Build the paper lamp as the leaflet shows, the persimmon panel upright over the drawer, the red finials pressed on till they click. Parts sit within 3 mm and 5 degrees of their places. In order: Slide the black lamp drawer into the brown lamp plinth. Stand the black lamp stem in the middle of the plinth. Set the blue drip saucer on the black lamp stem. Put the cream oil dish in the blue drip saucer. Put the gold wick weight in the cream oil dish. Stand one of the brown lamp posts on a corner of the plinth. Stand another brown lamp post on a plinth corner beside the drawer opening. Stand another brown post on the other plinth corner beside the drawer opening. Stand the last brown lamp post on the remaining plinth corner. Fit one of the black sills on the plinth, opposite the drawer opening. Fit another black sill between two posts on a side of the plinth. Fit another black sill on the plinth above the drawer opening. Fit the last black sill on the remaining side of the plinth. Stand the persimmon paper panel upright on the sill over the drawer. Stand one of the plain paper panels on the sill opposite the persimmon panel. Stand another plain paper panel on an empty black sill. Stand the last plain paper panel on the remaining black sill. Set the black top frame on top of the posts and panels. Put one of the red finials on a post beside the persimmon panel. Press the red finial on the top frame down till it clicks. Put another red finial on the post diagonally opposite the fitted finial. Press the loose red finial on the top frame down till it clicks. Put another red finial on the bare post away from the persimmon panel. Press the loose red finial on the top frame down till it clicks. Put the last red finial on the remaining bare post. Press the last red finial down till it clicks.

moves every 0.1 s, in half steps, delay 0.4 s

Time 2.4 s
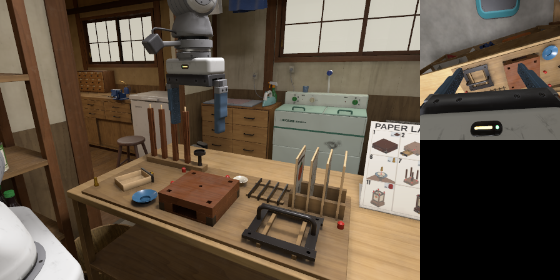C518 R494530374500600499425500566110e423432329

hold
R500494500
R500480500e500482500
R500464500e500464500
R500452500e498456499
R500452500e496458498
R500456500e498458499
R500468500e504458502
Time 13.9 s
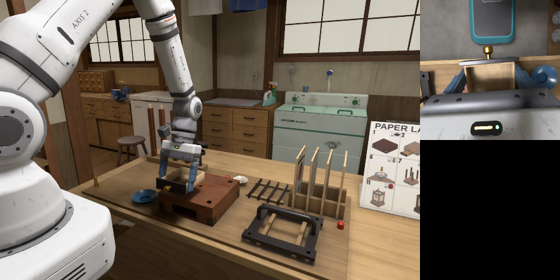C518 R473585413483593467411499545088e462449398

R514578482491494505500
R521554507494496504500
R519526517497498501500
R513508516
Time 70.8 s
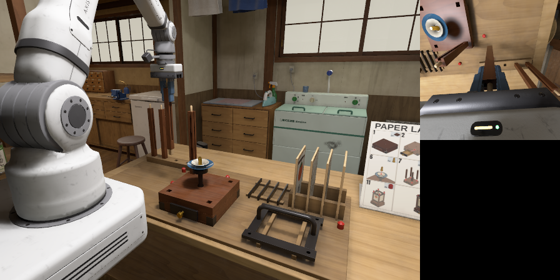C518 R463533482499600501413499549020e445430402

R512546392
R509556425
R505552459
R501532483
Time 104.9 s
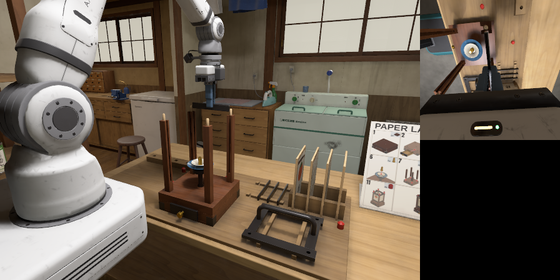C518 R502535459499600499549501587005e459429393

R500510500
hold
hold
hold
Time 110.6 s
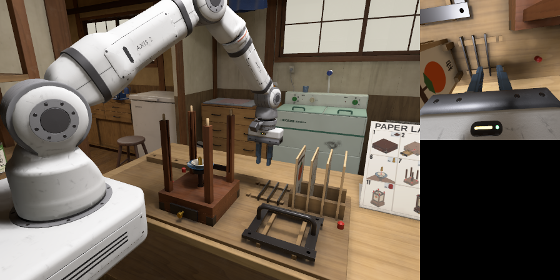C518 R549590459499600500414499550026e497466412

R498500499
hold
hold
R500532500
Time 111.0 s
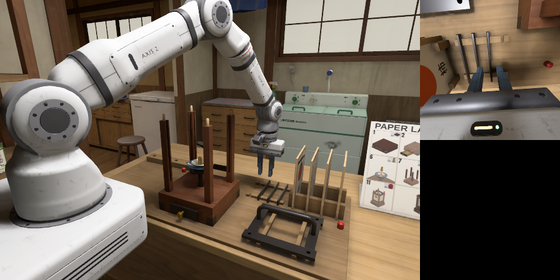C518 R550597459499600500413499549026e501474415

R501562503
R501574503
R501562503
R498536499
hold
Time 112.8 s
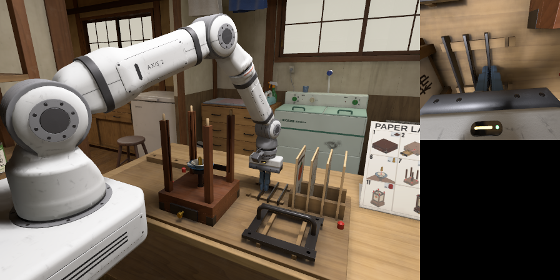C518 R550612460499600500413500549005e504485418

R475372483
R470370478
R467370477
R465372476
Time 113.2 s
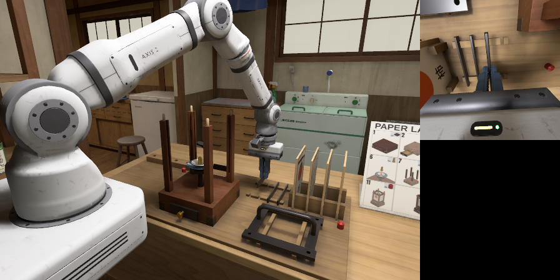C518 R549596458500600500413500549005e501474415

R463372475
R458374475
R451376477
R443380480
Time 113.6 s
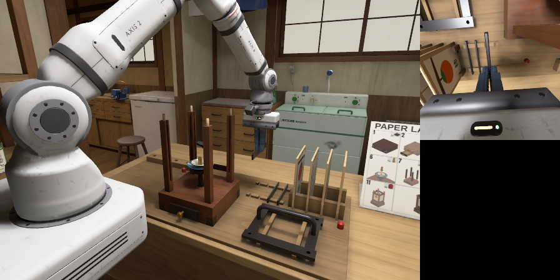C518 R542569454500600500413500549005e490454407

R428388484
R413400488
R395422496
R380446505
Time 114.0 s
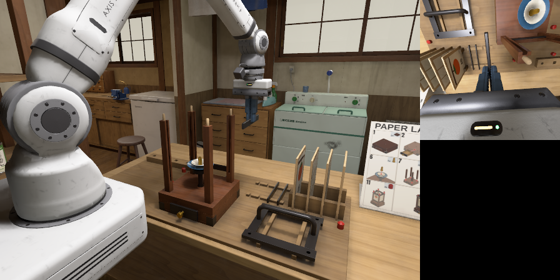C518 R533542449500600500413500549005e477437395

R371474511
R367496514
R371518516
R383536519
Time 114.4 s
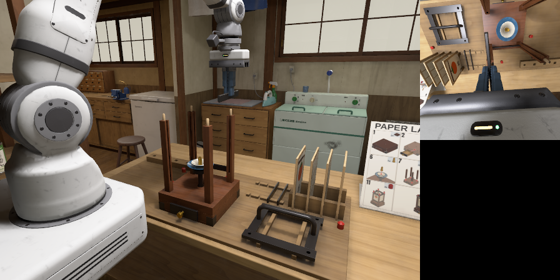C518 R513523447500600500413500549005e460426384

R415548515
R450548509
R479532504
R493512501502502501500
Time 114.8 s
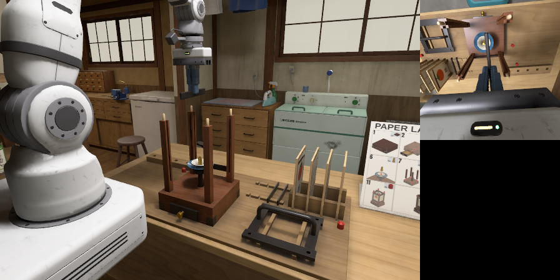C518 R486524450500600500413501549005e447422378

hold
hold
hold
hold
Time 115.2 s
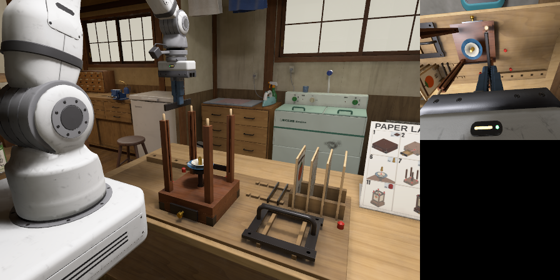C518 R476532452500600500413500549005e445422381

R500504500
R500508500
R500512500
R500512500
R500512500
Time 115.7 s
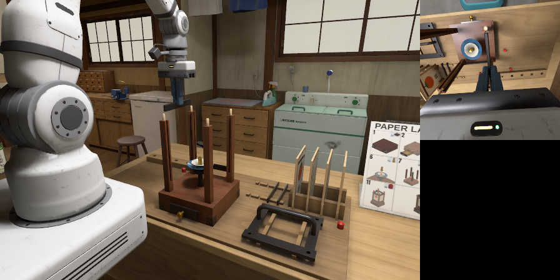C518 R476532452500600500413500549005e445422381

R502512501
R500512500
R500510500
R500510500
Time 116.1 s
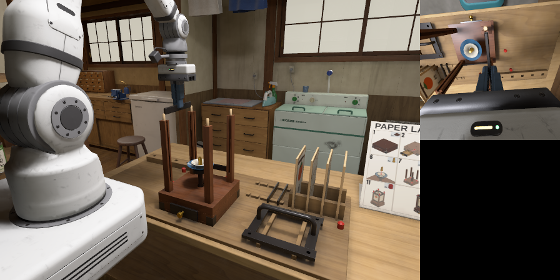C518 R476534452500600500413500549005e446423382

R501510498
R501512498
R500510500
hold
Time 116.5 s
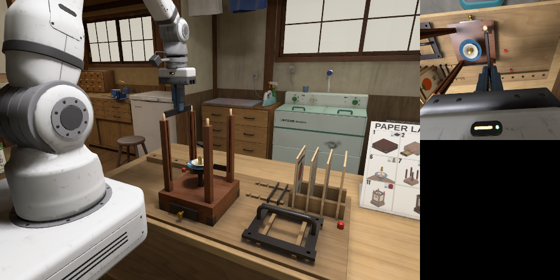C518 R476537452500600500413500549005e446423383

hold
hold
R500528500500500500509
R500558500
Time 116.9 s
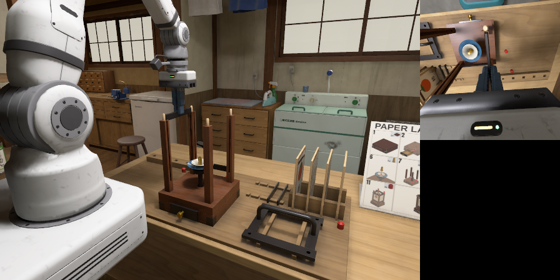C518 R477539452500600500413500549005e447424385

R500576500
R500580500499500497500
R501582498495500491500
R500582500490500483500
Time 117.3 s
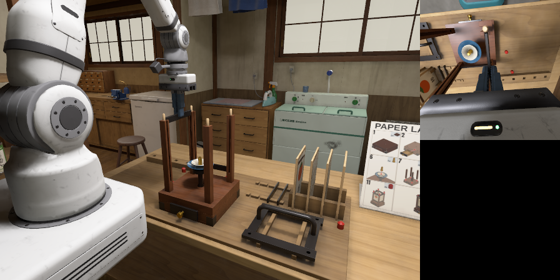C518 R476543452500600500413500549005e447424386

R498582499489500480500
R498582499489500480500
R501584498493500486500
R500582500498500495509
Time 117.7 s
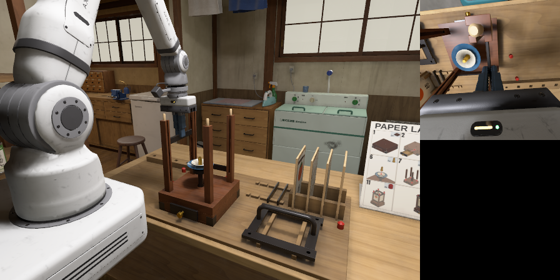C518 R477560452504600497413505549006e452429397

R501572498
R501558498
R503546497
R502532501
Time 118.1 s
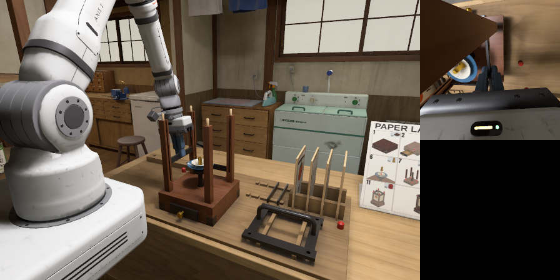C518 R476577452515598491414518548007e452438412

R500514500
R500504500
hold
hold
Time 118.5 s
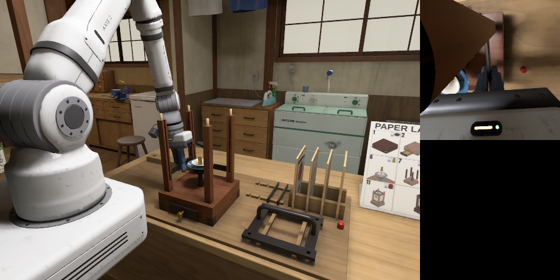C518 R477589452515598491414518549007e455446421

R500500500500500500510
R500500500500500500507
hold
hold
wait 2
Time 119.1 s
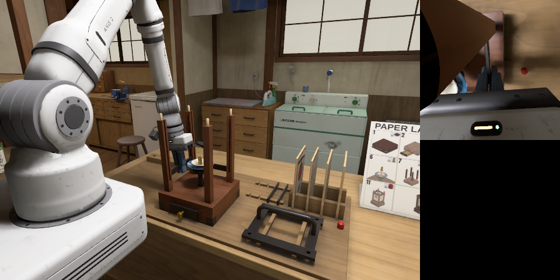C518 R477590452515598491414518548007e456447422

hold
hold
hold
hold
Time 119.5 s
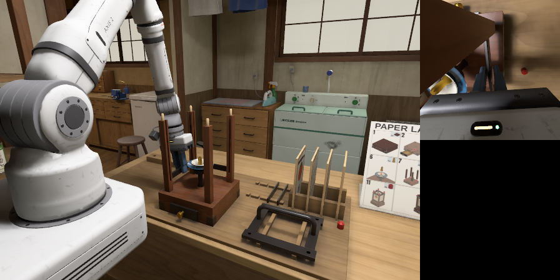C518 R477590452515598491414518548014e456447422

hold
R500466500
R500430500
R499396497
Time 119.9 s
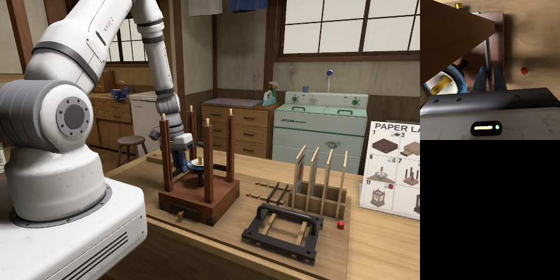C518 R477590452515598491414518548014e456447422

R500378500
R499368502502500505500
R500366500506500511500
R501366498508500517500
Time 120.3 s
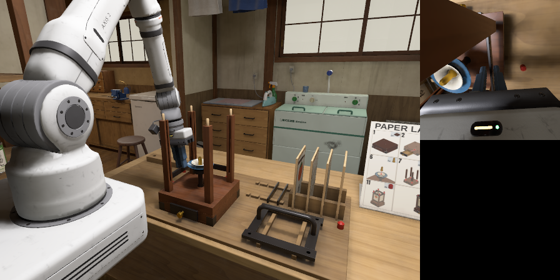C518 R477583452515598491414518549014e454442417

R502368501510500517500
R505378504509500515500
R513392506504500511500
R547420518501500507500
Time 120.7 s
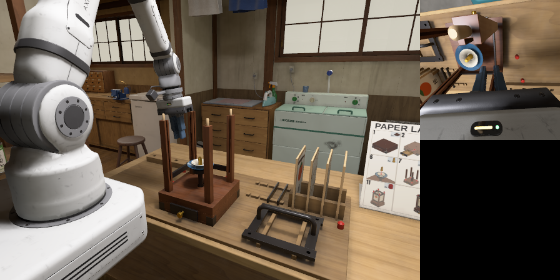C518 R477556452512599494414513549014e449429397

R582450531500500504512
R609490536499500502500
R620522535
R619550528
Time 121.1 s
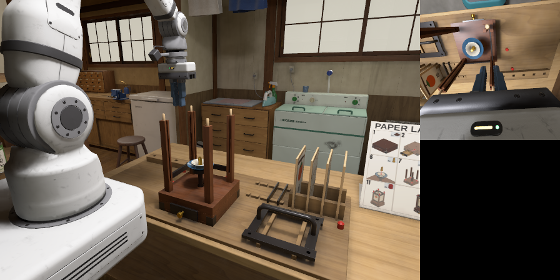C518 R478530452501600500413501549014e445422381

R612572523
R605586515
R598594510
R595600502
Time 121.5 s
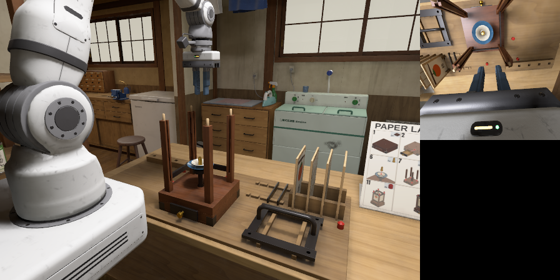C518 R498526459499600500413499549026e455426388

R591604496
R585606489
R582608483499500497500
R579610480
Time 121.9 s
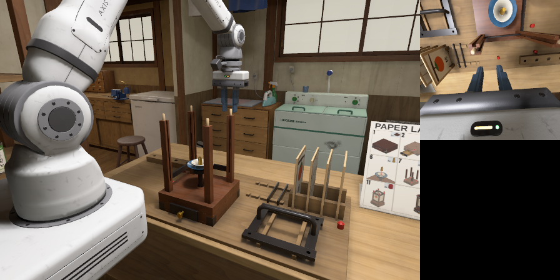C518 R521542463499600500413499549026e471437400

R577612479
R570614480
R561610481
R543594486
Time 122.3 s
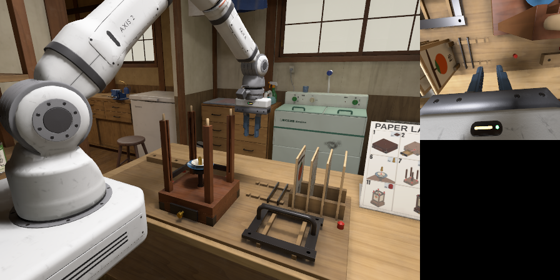C518 R539564461499600499413499549026e486451408

R526570490
R512538497
hold
R500500500
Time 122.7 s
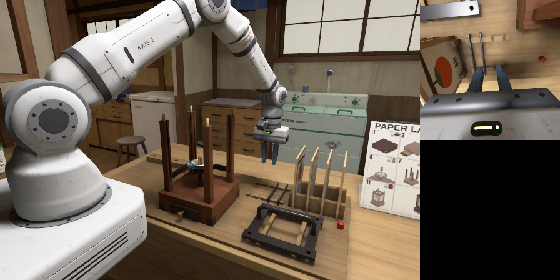C518 R554588456499600499413499549026e500469411

hold
hold
R500500500
R500506500
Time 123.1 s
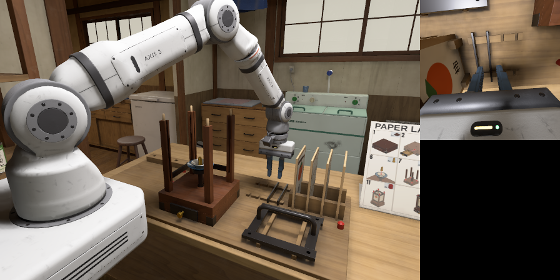C518 R558597455499600499413500549026e504476412

R500532500
R501558503
R501570503
R499562502
R498536499
